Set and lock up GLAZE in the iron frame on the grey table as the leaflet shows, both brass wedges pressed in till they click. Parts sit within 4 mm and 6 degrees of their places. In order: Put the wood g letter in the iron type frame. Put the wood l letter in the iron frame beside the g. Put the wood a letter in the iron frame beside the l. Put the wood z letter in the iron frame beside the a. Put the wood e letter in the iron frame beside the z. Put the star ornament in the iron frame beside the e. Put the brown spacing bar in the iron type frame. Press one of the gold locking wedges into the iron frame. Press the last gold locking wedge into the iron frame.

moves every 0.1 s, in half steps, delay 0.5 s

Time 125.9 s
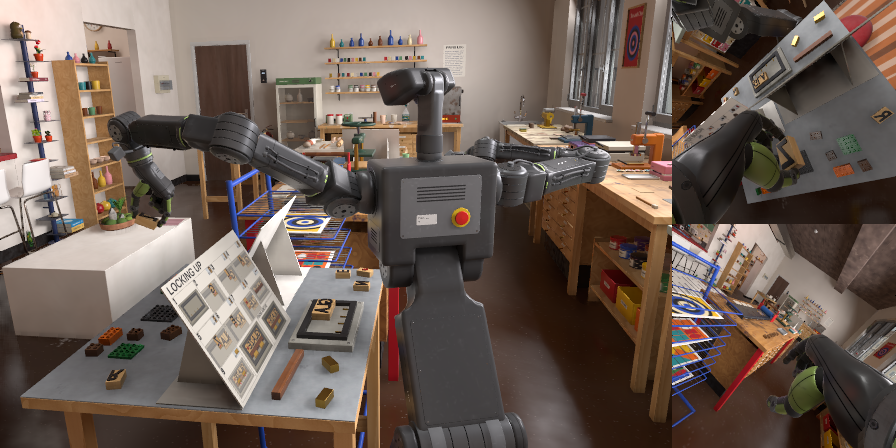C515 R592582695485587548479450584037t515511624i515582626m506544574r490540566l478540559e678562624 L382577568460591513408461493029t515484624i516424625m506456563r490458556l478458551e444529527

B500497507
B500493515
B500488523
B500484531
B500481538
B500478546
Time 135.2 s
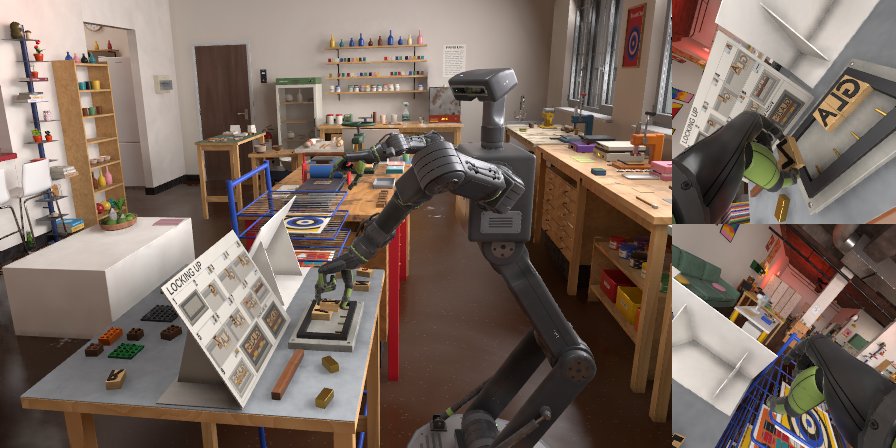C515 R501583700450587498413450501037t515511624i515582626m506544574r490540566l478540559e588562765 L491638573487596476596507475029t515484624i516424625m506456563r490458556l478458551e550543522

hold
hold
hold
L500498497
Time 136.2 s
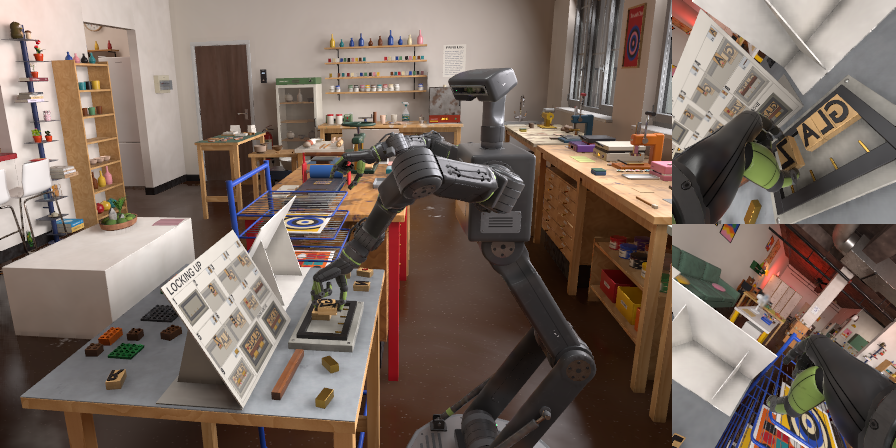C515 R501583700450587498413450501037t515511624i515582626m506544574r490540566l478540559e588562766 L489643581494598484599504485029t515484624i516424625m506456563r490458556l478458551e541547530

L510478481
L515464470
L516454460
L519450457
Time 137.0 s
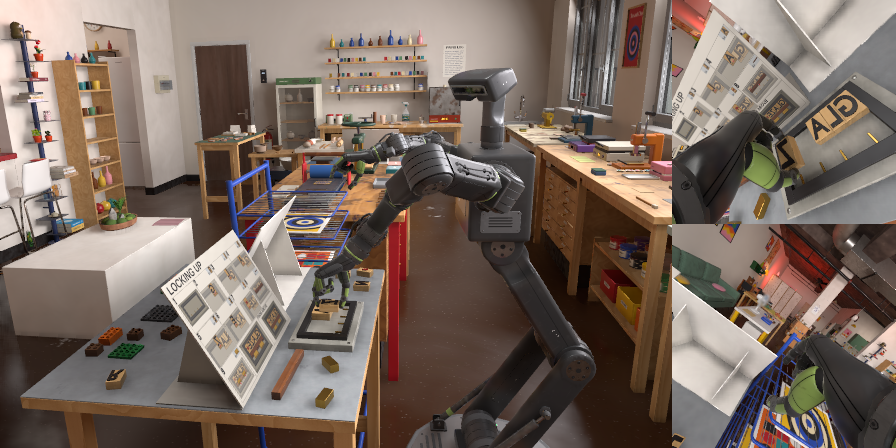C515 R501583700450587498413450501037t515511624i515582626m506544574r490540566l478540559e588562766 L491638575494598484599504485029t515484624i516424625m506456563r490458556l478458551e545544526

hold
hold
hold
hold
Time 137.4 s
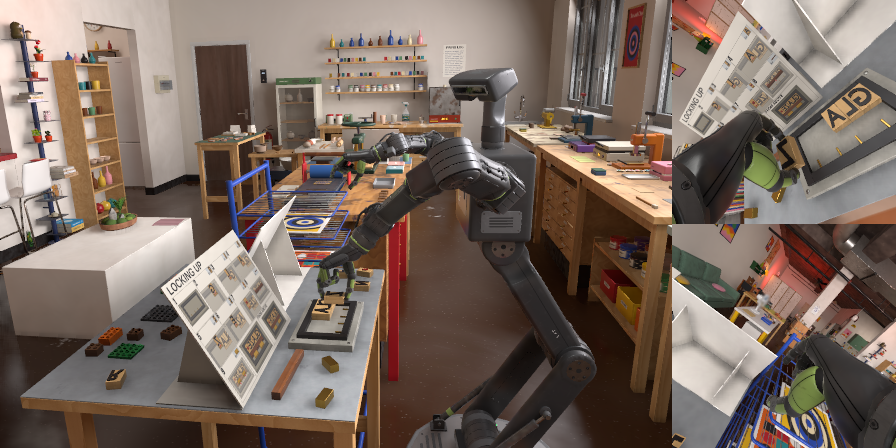C515 R501583699450587498413450501037t515511624i515582626m506544574r490540566l478540559e588562766 L494629567494598484599504485029t515484624i516424625m506456563r490458556l478458551e557540518

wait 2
L501498501
hold
L503498500
hold
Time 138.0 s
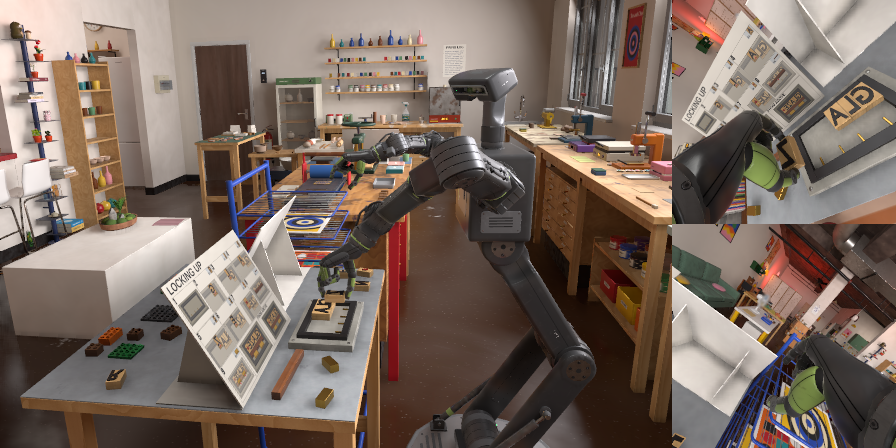C515 R501583700450587498413450501037t515511624i515582626m506544574r490540566l478540559e588562766 L495628567494598484599504485029t515484624i516424625m506456563r490458556l478458551e559540517

L503498500
hold
L501494493500498500500
L501490479500496500500
L502484463500494500500
L504480450500492500500e541510473
L506478442500490500500e550520465
L510478435500490500500e559532462
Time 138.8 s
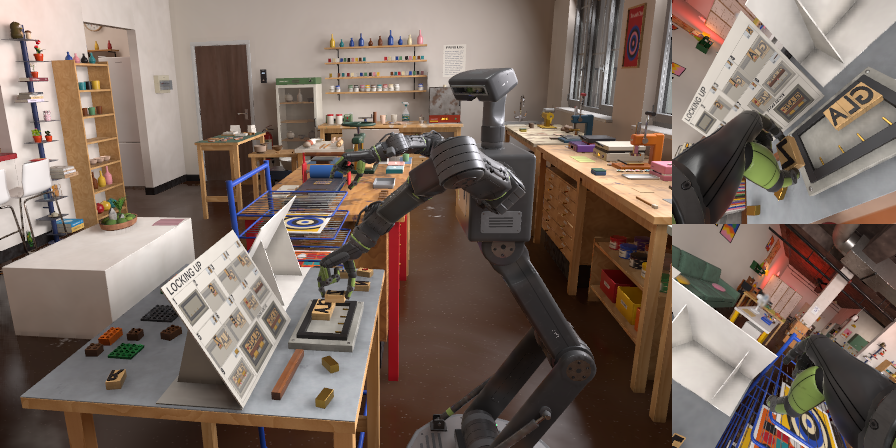C515 R501583700450587498413450501037t515511624i515582626m506544574r490540566l478540559e588562766 L495628567494598483599504485029t515484624i516424625m506456563r490458556l478458551e559540517

L515482433499490499500e562546462
L520488439499488499500e563558464
L523494447500490500500e562572468
L523498461500494500500e556584474
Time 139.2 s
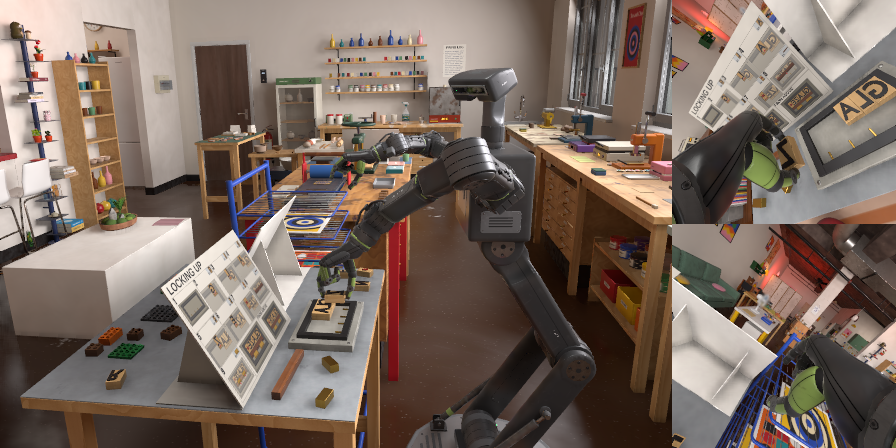C515 R501583700450587498413450501037t515511624i515582626m506544574r490540566l478540559e588562766 L495626560495598483599504489029t515484624i516424625m506456563r490458556l478458551e565541513

L522504474500496500500
L520508488
L518512501499502499500
L520518514497506500500e511552505
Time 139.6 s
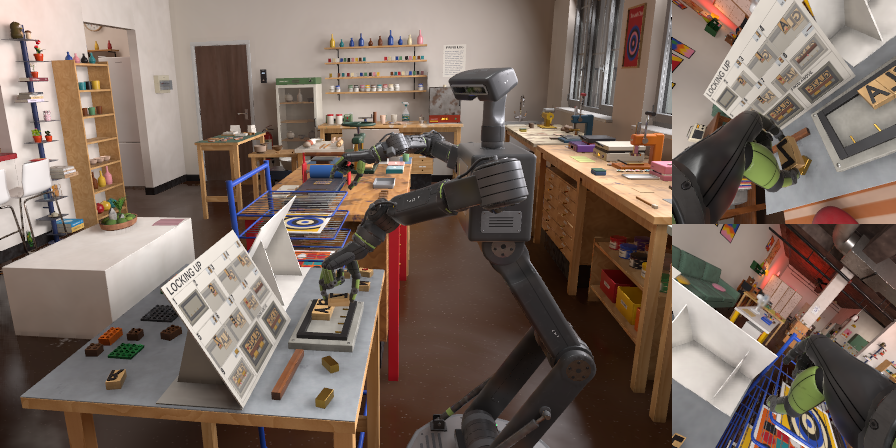C515 R501583699450587498413450501037t515511624i515582626m506544574r490540566l478540559e588562766 L497622546496598483600503498029t515484624i516424625m506456563r490458556l478458551e579551505

L515518525499508501500e507552507
L509514534500510500500e499558510
L503510537500512500500e488558516
L501506540500514500500e485560519
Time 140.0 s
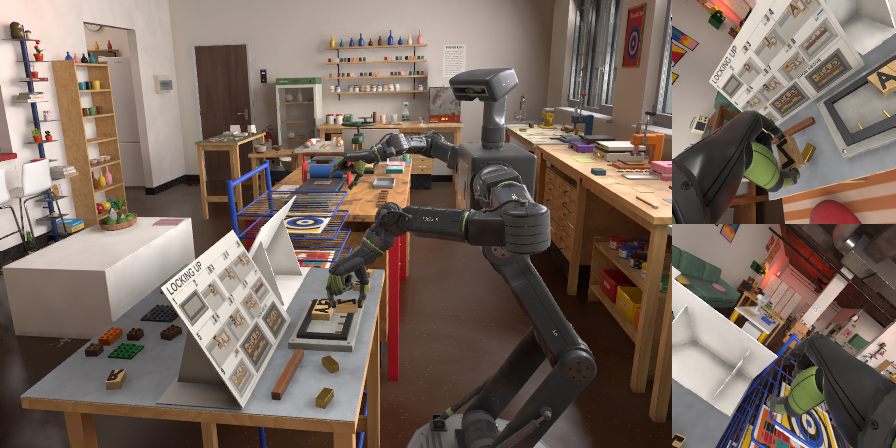C515 R501583699450587498413450501037t515511624i515582626m506544574r490540566l478540559e588562765 L502623539496599484600504501029t515484624i516424625m506456563r490458556l478458551e589572501

L501504537500512500500e483554520
L500502534500510500500e485544519
L500498525500510500500e489532514
L500498517
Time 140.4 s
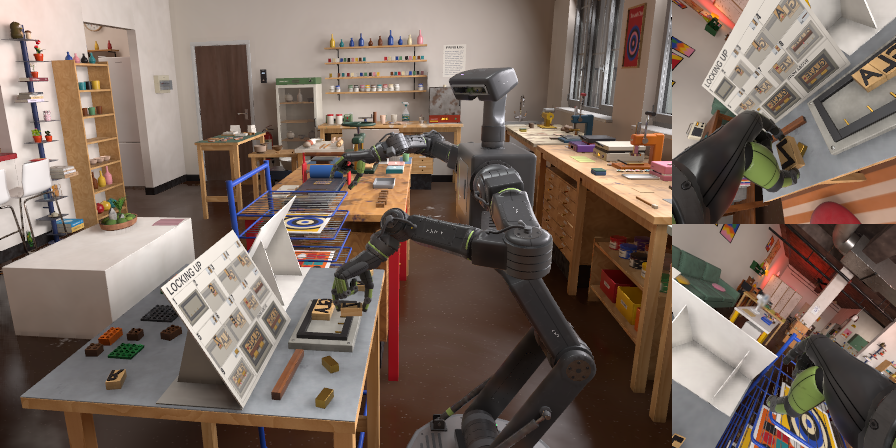C515 R501583699450587498413450501037t515511624i515582626m506544574r490540566l478540559e588562766 L504627544496598483600504495029t515484624i516424625m506456563r490458556l478458551e590584503

hold
hold
hold
L496502513
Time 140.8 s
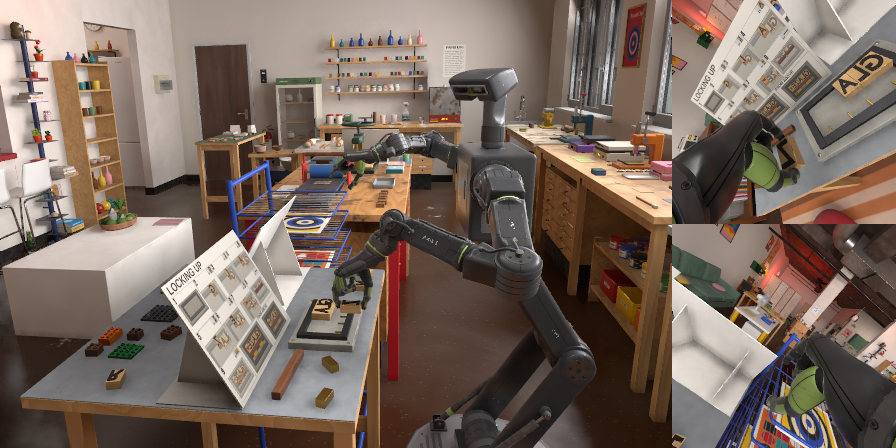C515 R501583699450587498413450501037t515511624i515582626m506544574r490540566l478540559e588562766 L504629552494598483599503487029t515484624i516424625m506456563r490458556l478458551e587596506

L488508527
L475516546
L466522561
L460530573
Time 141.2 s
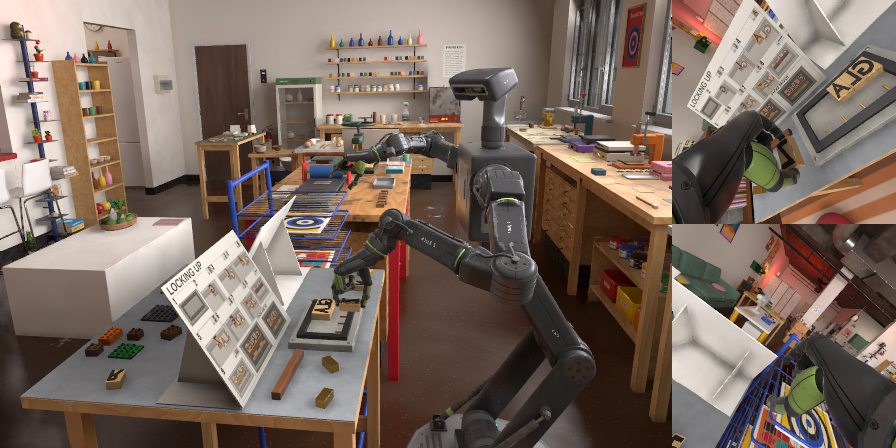C515 R501583699450587498413450501037t515511624i515582626m506544574r490540566l478540559e588562766 L504629554494598483599503484029t515484624i516424625m506456563r490458556l478458551e586598508

L460538578
L464540574
L471536561
L478526543
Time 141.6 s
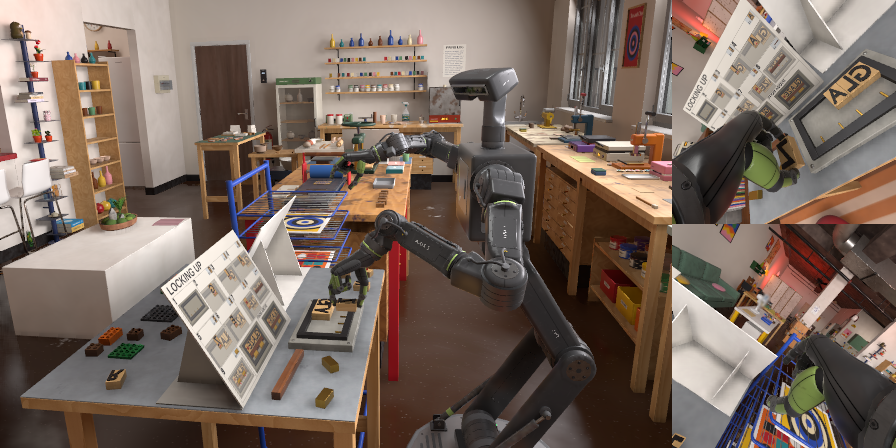C515 R501583699450587498413450501037t515511624i515582626m506544574r490540566l478540559e588562766 L501631559494598483599503484029t515484624i516424625m506456563r490458556l478458551e581604512

L486516528
L495508514
hold
hold
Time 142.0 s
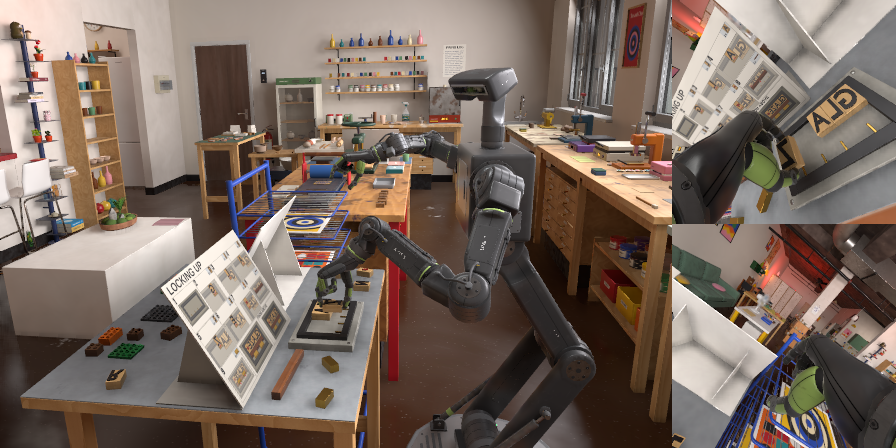C515 R501583700450587498413450501037t515511624i515582626m506544574r490540566l478540559e588562765 L492639575494598483599503484029t515484624i516424625m506456563r490458556l478458551e568617526

hold
L500502494499500499500
L498508490
L498514490499498499500
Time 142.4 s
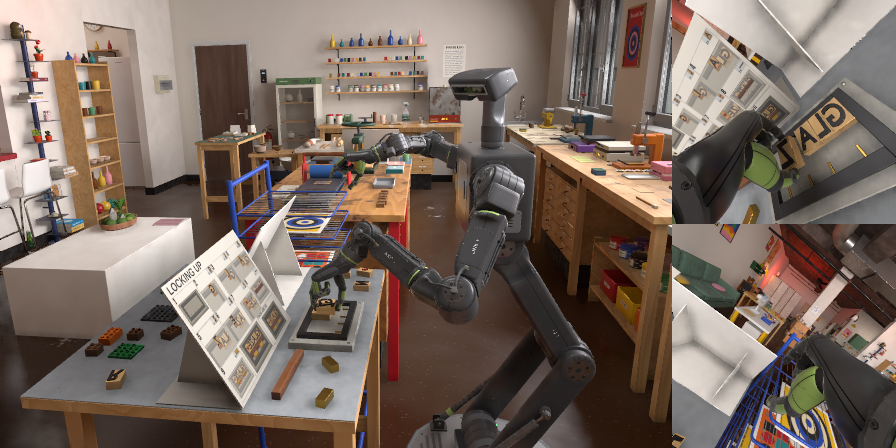C515 R501583700450587498413450501037t515511624i515582626m506544574r490540566l478540559e588562766 L488644582494598483599503484029t515484624i516424625m506456563r490458556l478458551e564621532

L501520496
L503520500
L501518501
L503514506
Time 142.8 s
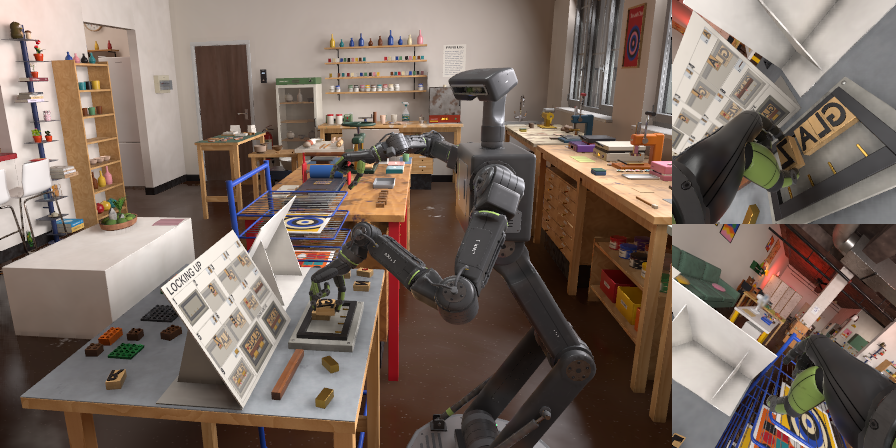C515 R501583700450587498413450501037t515511624i515582626m506544574r490540566l478540559e588562766 L488644581495598483599503484029t515484624i516424625m506456563r490458556l478458551e564620532

L503510508
L503506506
L501504501
hold
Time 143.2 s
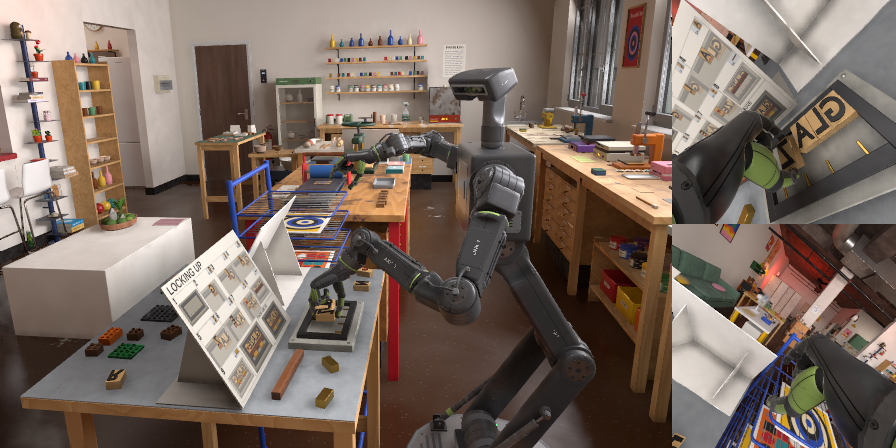C515 R501583700450587498413450501037t515511624i515582626m506544574r490540566l478540559e588562766 L487648580495598482599502485029t515484624i516424625m506456563r490458556l478458551e565621532

Lt502486498i501513498r500499500
Lt500495500i500505500
Lt500501500i500499500r500501500
Lt500503500i500497500r500501500
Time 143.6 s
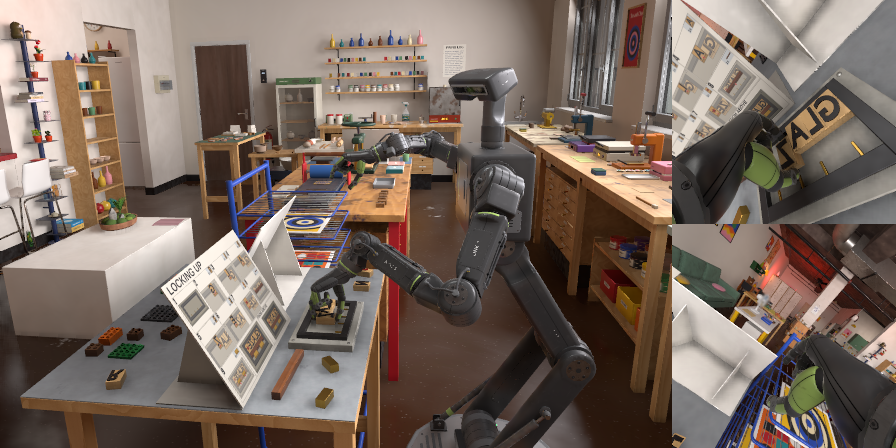C515 R501583700450587498413450501037t515511624i515582626m506544574r490540566l478540559e588562766 L488651581495598482599502485029t515484624i515424625m506456563r490458556l478458551e566622533

Lt500505500i500495500
Li500495500m500501505r500500503l500500503
Li500497500m500500506r500501504l500501503
Lt501500500m500499507r500501507l501502506
Lm500500506
L501498496502500507500m500501505r500500504l500500503
L503496494503500511500r500500502l500500502
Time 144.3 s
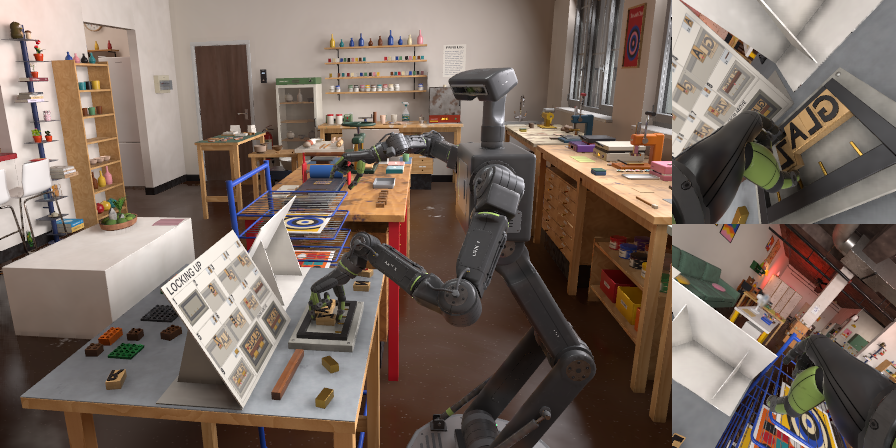C515 R501583700450587498413450501037t515511624i515582626m506544574r490540566l478540559e588562766 L488651582495598482599502485034t514487624i515421626m506456563r490459556l478458551e566623533

L503496494503500511500r500500502
L497494497502500510500m500500501
L490496502500500511500l500500501
L486496503502500513500
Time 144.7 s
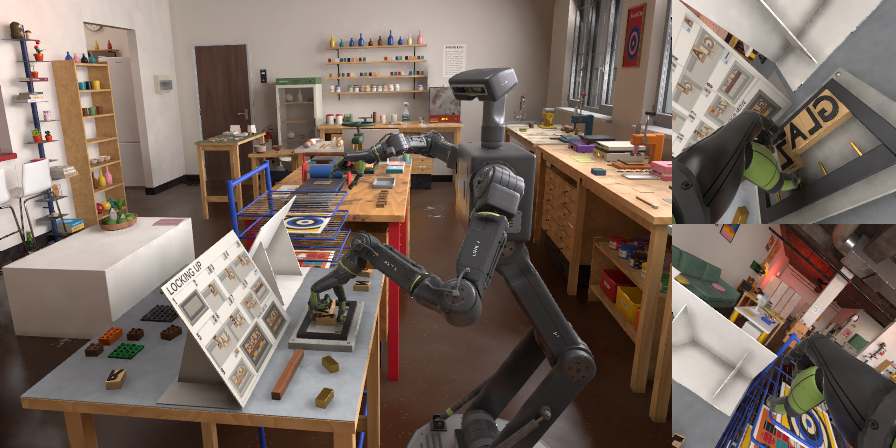C515 R501583700450587498413450501037t515511624i515582626m506544574r490540566l478540559e588562766 L488651582495598482599502485037t515489624i515418626m506456571r490460563l479461557e566623533

L486496503502500510500
L487496502502500507500
L490496502
L494498500
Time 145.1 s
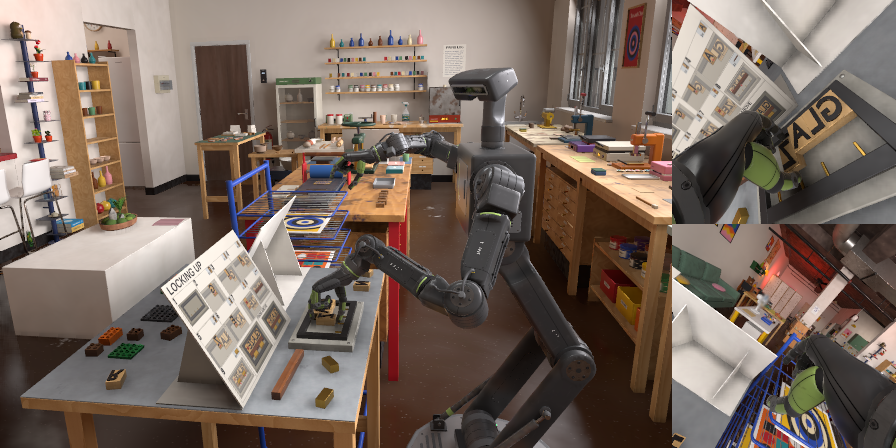C515 R501583700450587498413450501037t515511624i515582626m506544574r490540566l478540559e588562766 L487650581488598484598510485036t515489624i515418626m506457574r490460566l478461559e569623531

L497498500
hold
L507498498
L511498497
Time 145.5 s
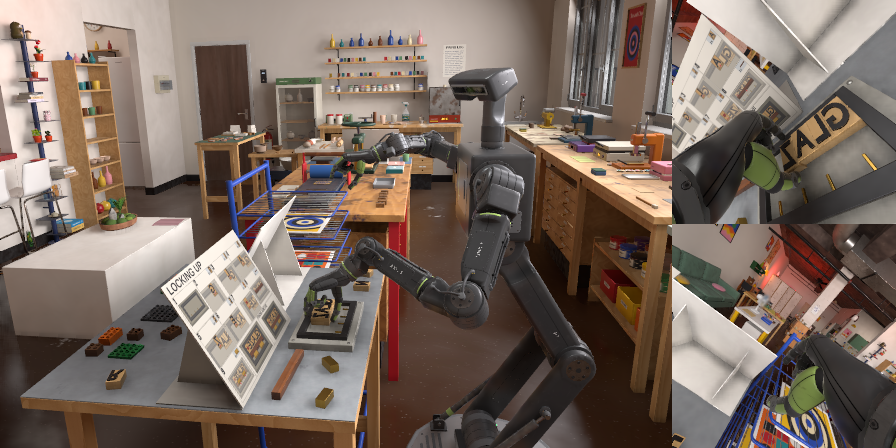C515 R501583700450587498413450501037t515511624i515582626m506544574r490540566l478540559e588562766 L483650582481597485597517485036t515489624i515418626m506457574r490460566l478460559e570624532

L508498497
hold
L503498500
hold
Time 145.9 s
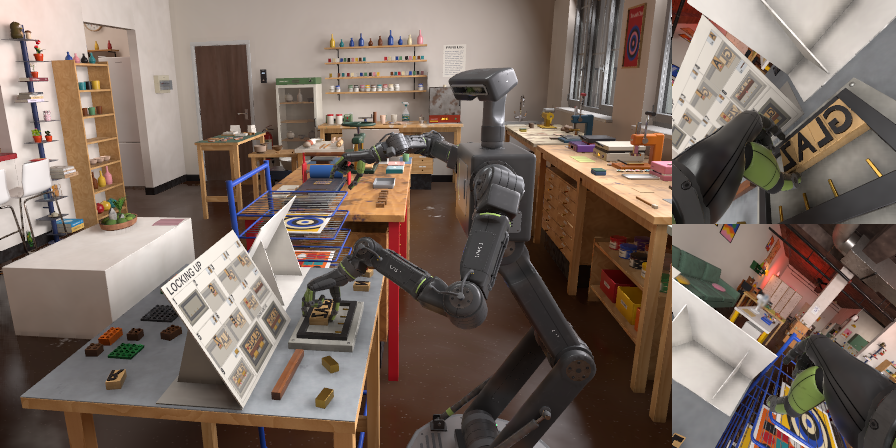C515 R501583700450587498413450501037t515511624i515582626m506544574r490540566l478540559e588562766 L482650582480597485597517485037t515490624i515418626m506457574r490460566l478460559e569624533

L503496500
L503478500
L503460503500502500500t500495500i500505500
L506450531503514497500
L512450565507532493500i500505500
L517466595510546490500t500496500i500503500
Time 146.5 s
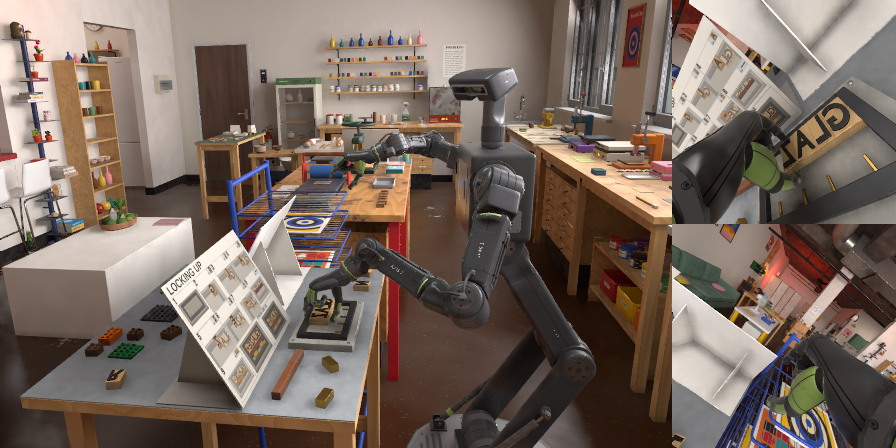C515 R501583700450587498413450501037t515511624i515582626m506544574r490540566l478540559e588562766 L484650582480597485597518485037t515489624i515418626m506457574r490460566l478460559e570624532

L520482614513556487500t500496499i501505499m500500499
L522490624514560486500t500498500i500502500m500499500
L522492624512562484500t500496499i500506499m500500499
L522496624511562483500t499500500i500499500m500500501
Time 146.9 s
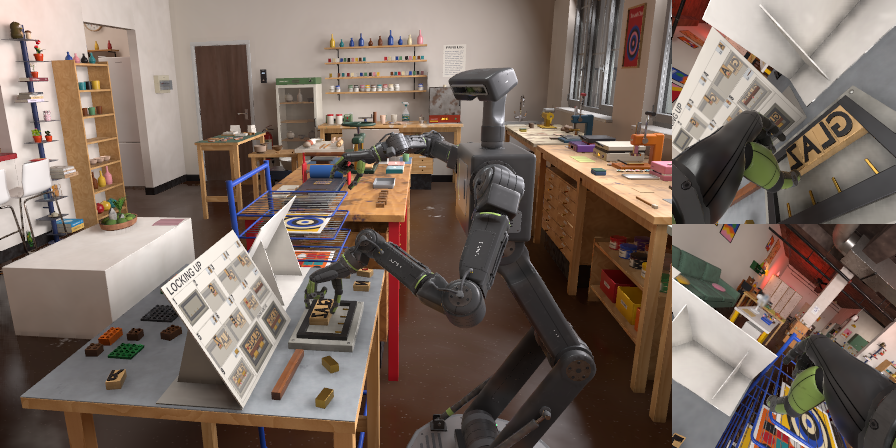C515 R501583700450587498413450501037t515511624i515582626m506544574r490540566l478540559e588562766 L484643585480597486597517481031t515485624i515421626m506457574r490460566l478460559e567622532

L522498624510560484500
L522502627508560483500
L522504627507560482500
L520506628504560482500
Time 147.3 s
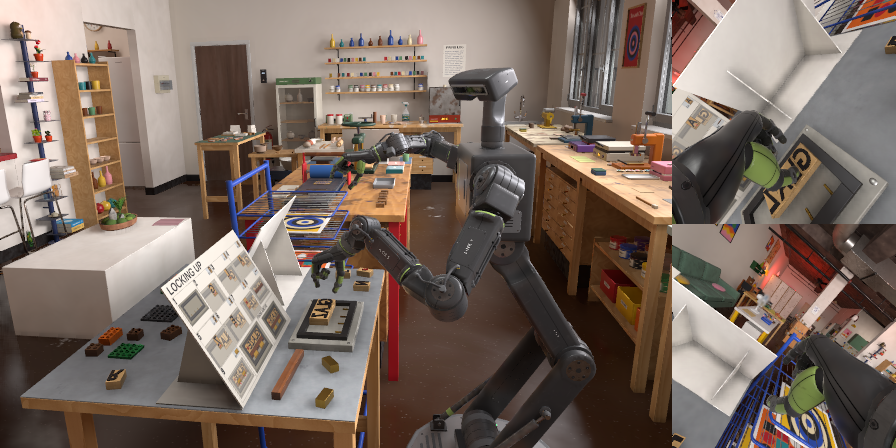C515 R501583700450587498413450501037t515511624i515582626m506544574r490540566l478540559e588562766 L488638608487599500584511447025t515481624i515426625m506457574r490460566l478460559e558621539

L520510626503560483500
L520510620503556483500
L520508603503548486500
L515504576503536489500e479456594
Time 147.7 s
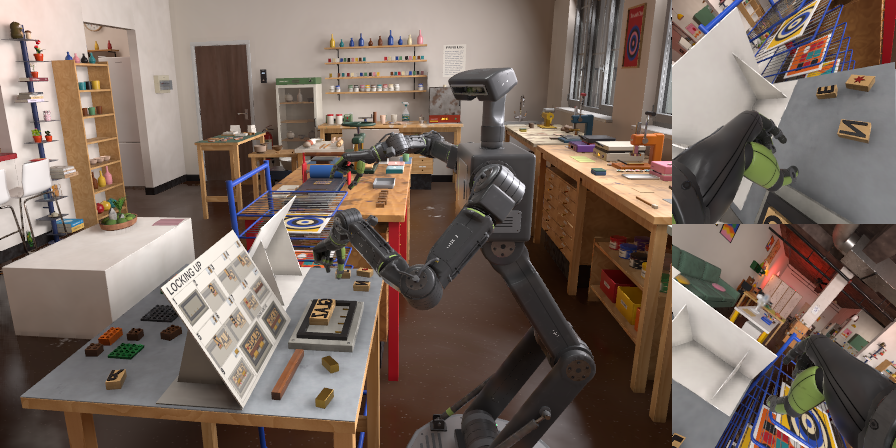C515 R501583700450587498413450501037t515511624i515582626m506544574r490540566l478540559e588562766 L493639636502600509553506416025t515481624i515425625m506457575r490460566l478460559e545620554

L511502547501524493500e483458561
L505500518e491474530
hold
L500498497501500501500
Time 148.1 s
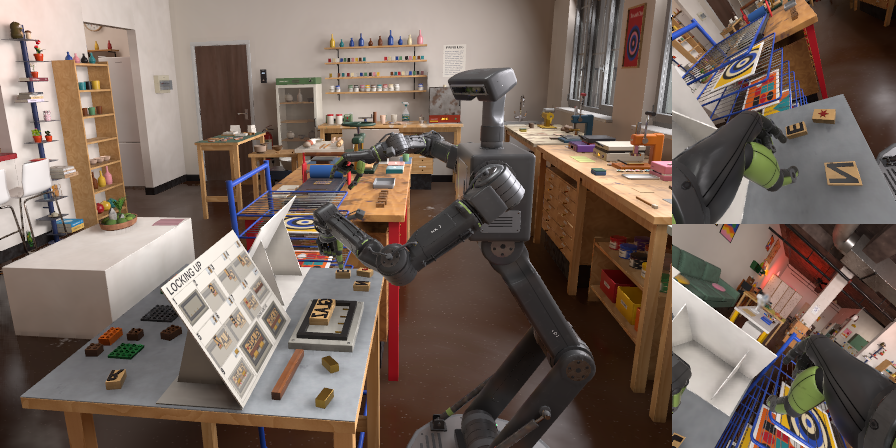C515 R501583700450587498413450501037t515511624i515582626m506544574r490540566l478540559e588562766 L498641663520598505513503401025t515481624i515425625m506457575r490460566l478460559e534613580

hold
L503498500
L503500500
L502510507e497494509
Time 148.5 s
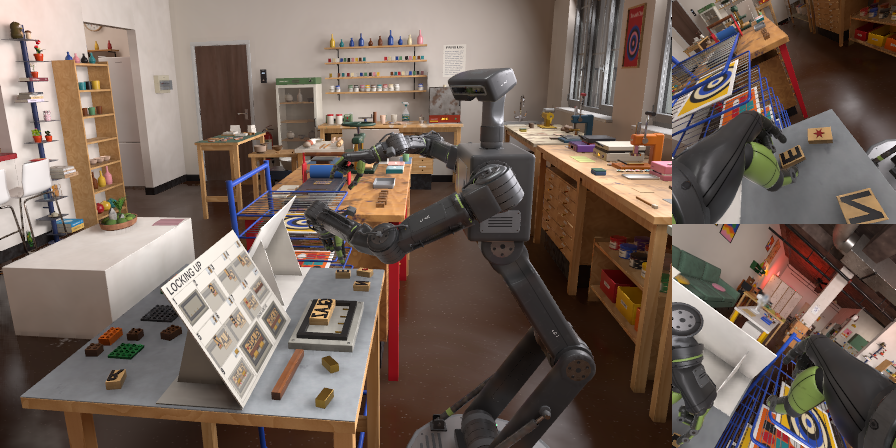C515 R501583700450587498413450501037t515511624i515582626m506544574r490540566l478540559e588562765 L500642675527596501493503400025t515481624i515425625m506457575r490460566l478460559e531605594

L502520516500498500500e496488513
L502528518e497488517
L502534516e500490520
L502536510e500494514
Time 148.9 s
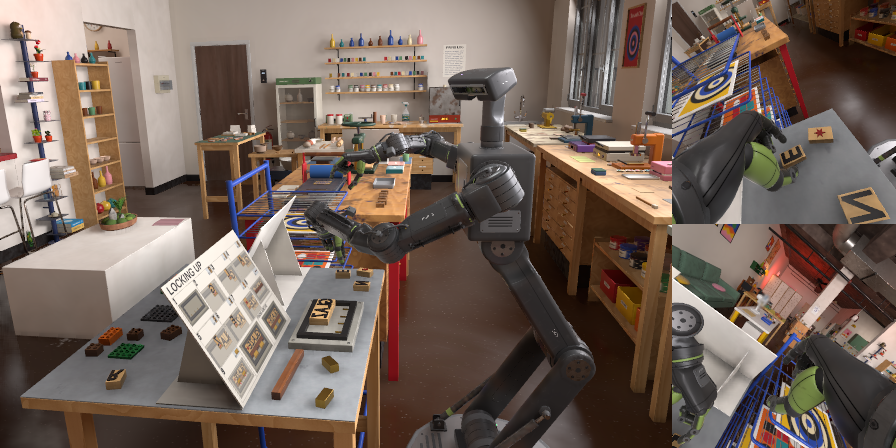C515 R501583700450587498413450501037t515511624i515582626m506544574r490540566l478540559e588562765 L500642675526597502493504400025t515481624i515425625m506457575r490460566l478460559e531605594

L503532503e500496508
L501528499e502498507
L503522497e502500507
L503514497e501500504
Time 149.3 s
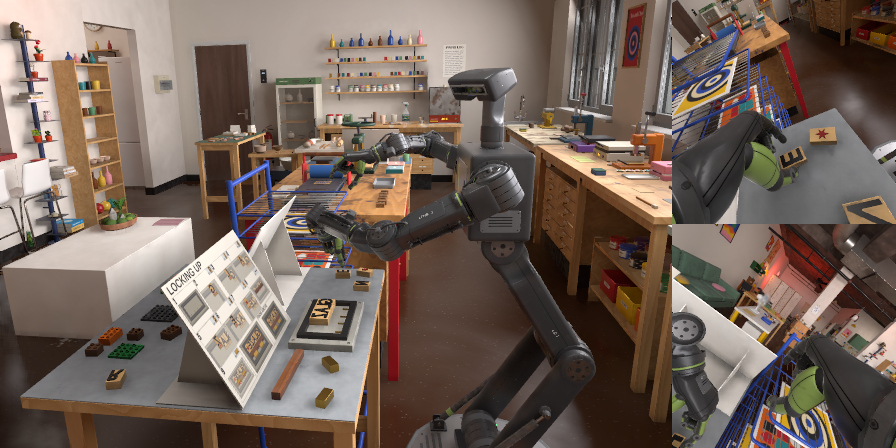C515 R501583700450587498413450501037t515511624i515582626m506544574r490540566l478540559e588562765 L500646678526596502493503400025t515481624i515425625m506457575r490460566l478460559e531604596

Le501500504
hold
Lt500495500i499505500
Lt500489500i499511500
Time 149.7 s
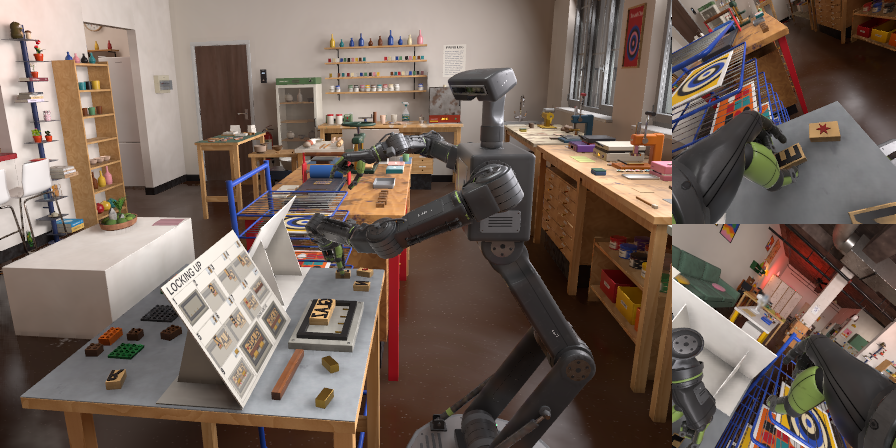C515 R501583700450587498413450501037t515511624i515582626m506544574r490540566l478540559e588562765 L500654680526597502493504400025t515481624i515425625m506457575r490460566l478460559e531603598

Lt500489500i500511500
hold
Lt501497499i501504499m500500499
Lt501491497i502510497m500500497r500500497l501500498
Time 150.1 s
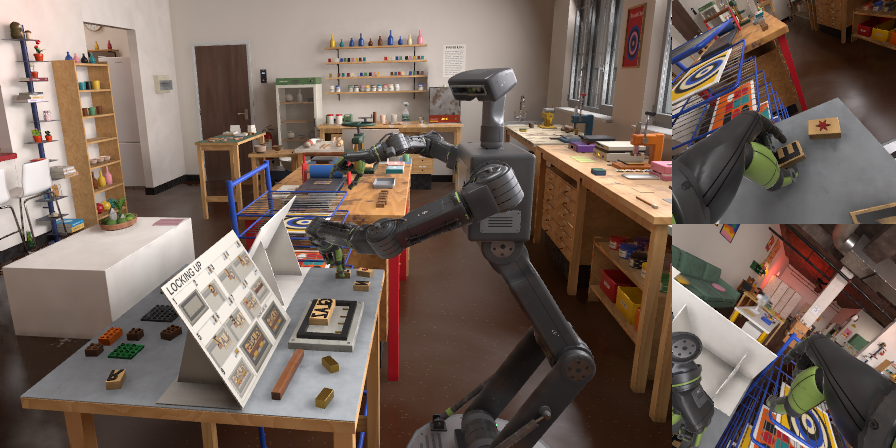C515 R501583700450587498413450501037t515511624i515582626m506544574r490540566l478540559e588562765 L500656680526597502494504400025t515481624i515425625m506457575r490460566l478460559e531603598

Lt502485496i503516495
Lt501485496m500500497r500500497l501500497
Lt502484495i502516495m500500497r500500497
Lm500500497l501500498
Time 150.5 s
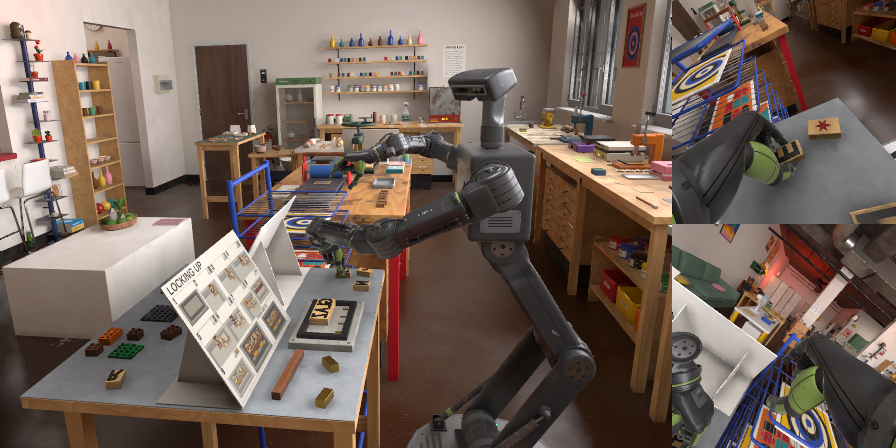C515 R501583700450587498413450501037t515511624i515582626m506544574r490540566l478540559e588562765 L500656680526597502494504400013t515473625i515433626m506457575r490460566l478460559e531603598

Lm500500497r500500497l500500498
Lt502484496m500500497l500500498
Lm500500497r500499497l500500498
hold
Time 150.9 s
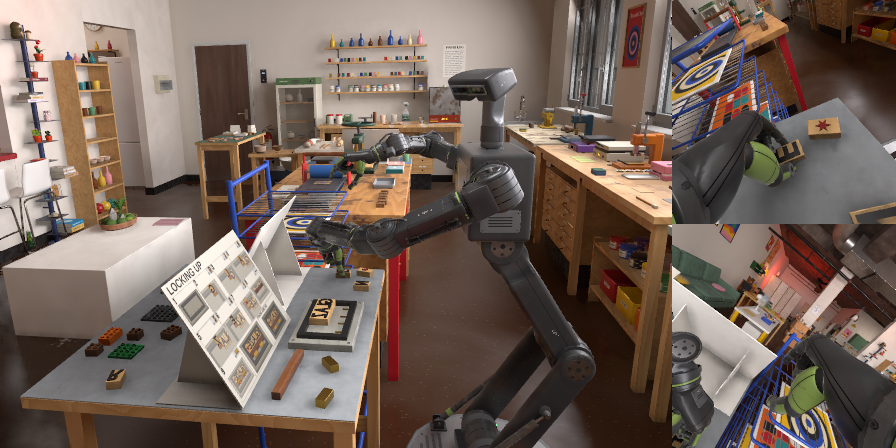C515 R501583700450587498413450501037t515511624i515582626m506544574r490540566l478540559e588562765 L500656680526597502494504400012t515472624i516435625m506456572r490460563l479460557e531603598

Lm500500497r500499498l500499498
hold
L501496496
Lm500499498r500499499l500499499
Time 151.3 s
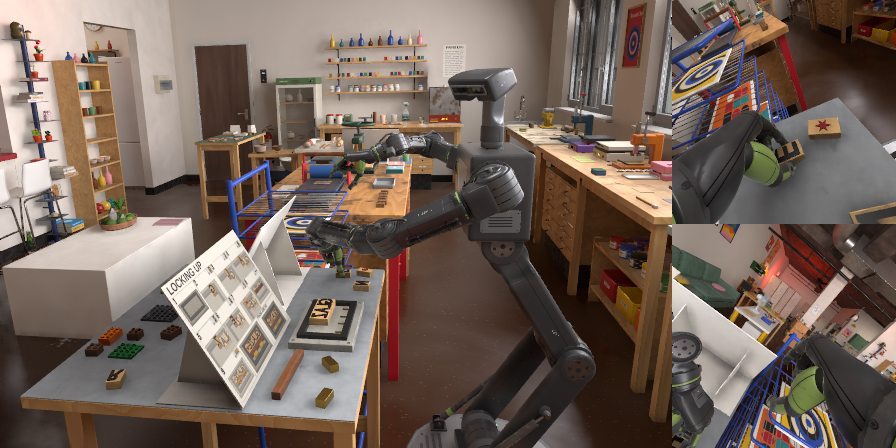C515 R501583700450587498413450501037t515511624i515582626m506544574r490540566l478540559e588562765 L500656680526597502494504400012t515472624i516435625m507456568r490460560l479460555e531603598

hold
hold
L501480499r499499499e496488496
L501464499500496500500e486476486
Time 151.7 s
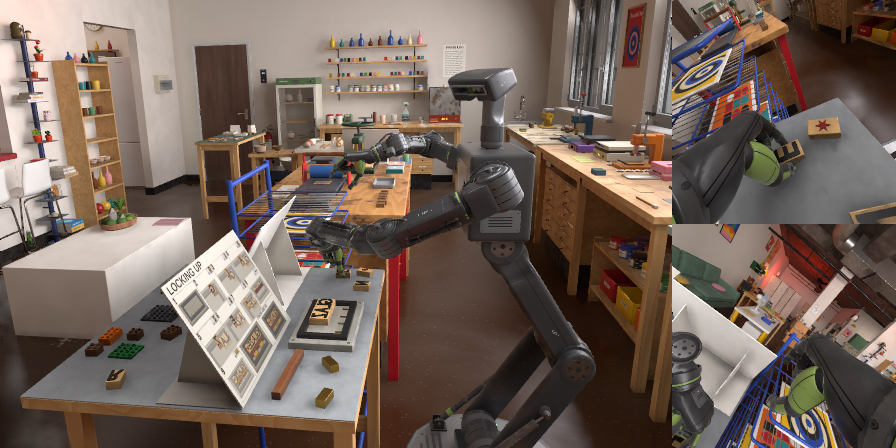C515 R501583700450587498413450501037t515511624i515582626m506544574r490540566l478540559e588562765 L500656680526597502494504400012t515472624i516435625m507456564r490459558l478459552e531603598

L500452497499480501500e478470459
L503454494499464501500e478476440
L504470493500448500500e485488432
L504492493500438500500
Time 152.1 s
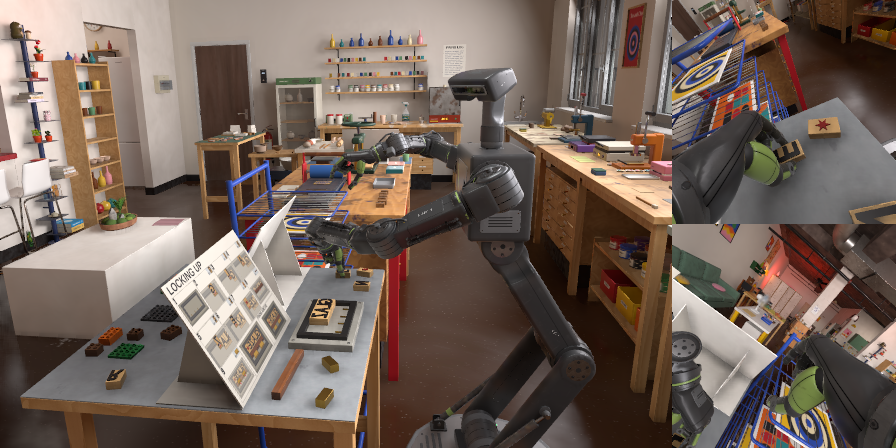C515 R501583700450587498413450501037t515511624i515582626m506544574r490540566l478540559e588562765 L499656679526597502494504400012t515472624i516435625m507455562r490458557l478459551e531603598

L504500496500432500500
L506500497501432499500
L506502497501432499500
L506502497500432500500
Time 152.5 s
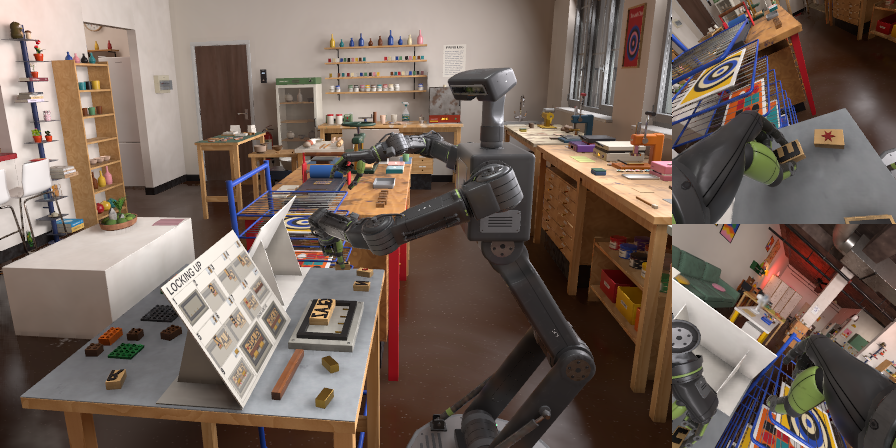C515 R501583700450587498413450501037t515511624i515582626m506544574r490540566l478540559e588562765 L499648680525597505508503400012t515472624i516435625m507455562r490457556l478458551e527598589

L504502496500432500500
L503502497500432500500
L503502497500436500500
L504500499499442501500
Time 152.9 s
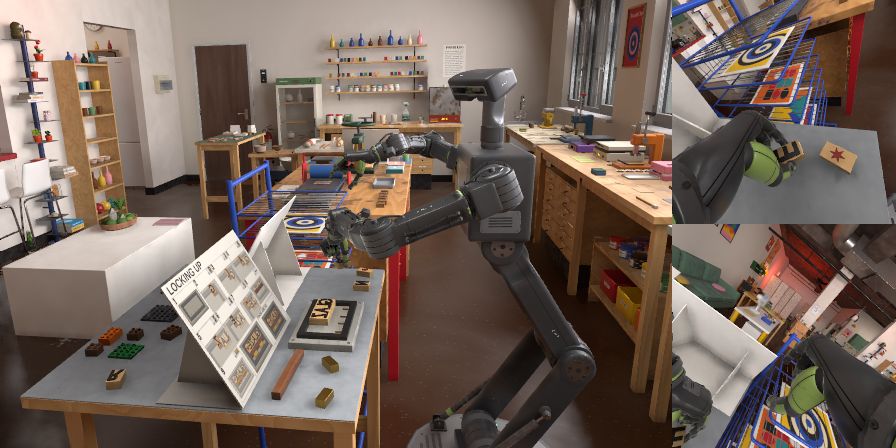C515 R501583700450587498413450501037t515511624i515582626m506544574r490540566l478540559e588562765 L500647679520597516553503415012t515472624i516435625m507455562r490457556l478458551e526597578

L503500497499454501500
L503502497500470500500
L501512499500484500500
L501524499
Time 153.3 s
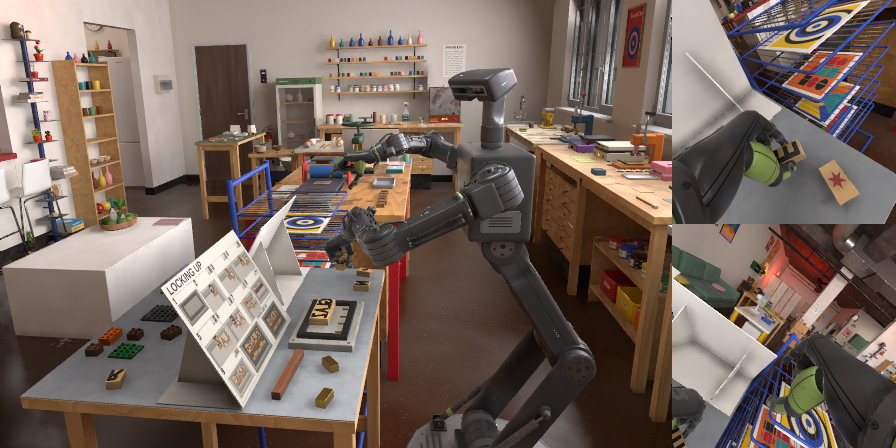C515 R501583700450587498413450501037t515511624i515582626m506544574r490540566l478540559e588562766 L500648679510596524587503450012t515472624i516435625m507455562r490457556l478458551e528602579

L503528497
L503524497
L503516497
L501510499
